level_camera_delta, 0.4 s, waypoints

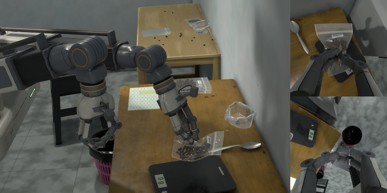R -148 574 924, 0 100 1, -82 1 -57, 0, tips 0 -6 129, 12 3 130, -12 4 130. L 81 639 1040, 39 88 -29, -44 -10 -89, 0, tips 0 5 146, 12 -6 147, -12 -6 148. Camera 766, -3 44 90, 100 7 0

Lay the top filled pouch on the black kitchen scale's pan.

R500500500t500501499i500499499m500500500 L499553480497502497501t500486493i500511495m500512495
